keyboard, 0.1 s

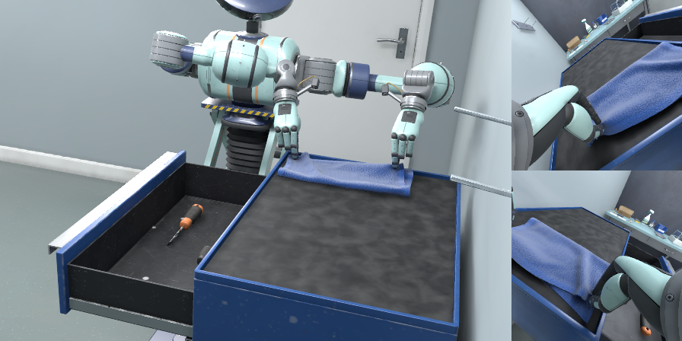R 136 594 1591, 20 98 -4, -16 -1 -99, 0, tips 16 38 124, 16 55 125, 7 45 63, -10 43 55. L 387 576 1514, -1 100 -4, 34 4 94, 0, tips 16 -39 123, 16 -56 124, 7 -45 63, -10 -43 56. Camera 779, 2 38 93, 100 -6 0

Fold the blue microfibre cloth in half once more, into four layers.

L> d1 thumb 0 -1 -1
